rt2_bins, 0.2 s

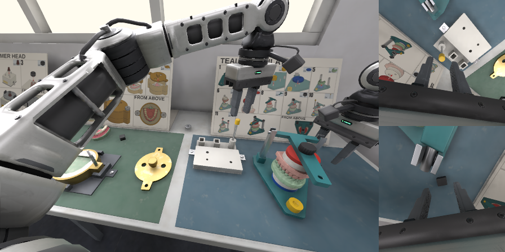R 509 -208 60, 0 0 -100, 71 71 0, 44. L 484 36 153, 0 0 -100, -72 70 0, 33. Base. Camera 120 36 327, 75 33 -57, 40 -91 0

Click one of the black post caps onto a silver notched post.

0 128 128 113 128 128 127 152 128 128 111 128 128 128 178 128 128 128
